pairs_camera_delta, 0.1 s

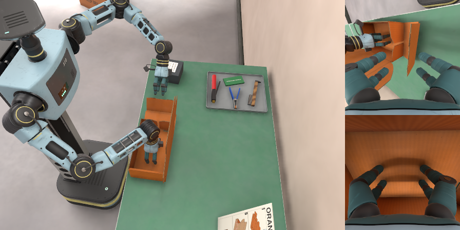R -94 187 1334, 1 57 82, 15 -81 56, 73, tips 19 -46 131, 19 43 131, -19 45 131, -19 -45 131. L -61 -111 1367, -9 95 29, 11 -28 95, 60, tips 19 38 120, 19 -38 120, -19 -37 120, -19 38 120. Base. Camera 1220, 0 -57 -82

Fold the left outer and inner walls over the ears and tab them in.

R: position x=-1 y=+4 z=+4 rotation rx=+0.1 ry=-0.1 rz=+0.1 grip=+2 thumb thumb_x=+0 thumb_y=+1 thumb_z=+0 index index_x=+0 index_y=+3 index_z=+0 middle middle_x=+0 middle_y=+1 middle_z=+0 ring ring_x=+0 ring_y=-1 ring_z=+0 | L: position x=+3 y=+5 z=+36 rotation rx=-12.0 ry=-1.3 rz=+1.0 grip=+1 thumb thumb_x=+0 thumb_y=+1 thumb_z=-1 index index_x=+0 index_y=+0 index_z=+0 middle middle_x=+0 middle_y=+0 middle_z=+0 ring ring_x=+0 ring_y=+0 ring_z=+1 | base forward=+0 left=+0 turn_left=+0.0
